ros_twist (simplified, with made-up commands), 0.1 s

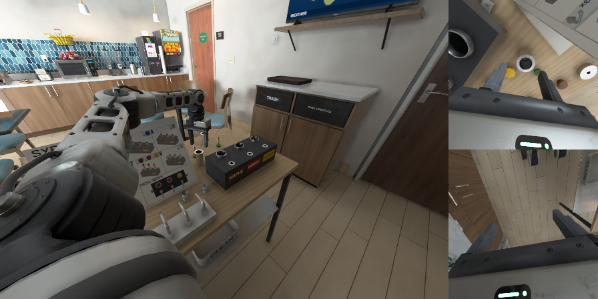R 311 -257 445, 0 0 -100, 0 100 0, 110. L 420 595 128, -1 -1 -100, -45 89 0, 63. Base. Head 48 32. Camera 100 66 479, 57 63 -54, 74 -67 0

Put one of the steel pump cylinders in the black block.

right_twist: {linear: {x: 0.000, y: 0.000, z: 0.000}, angular: {x: 0.00, y: 0.00, z: 0.00}}
right_gripper: {position: 0.110}
left_twist: {linear: {x: 0.002, y: 0.001, z: -0.004}, angular: {x: 0.00, y: 0.00, z: 0.00}}
left_gripper: {position: 0.062}
cmd_vel: {linear: {x: 0.000, y: 0.000}, angular: {z: 0.00}}
head: {pan: 0.00, tilt: 0.00}
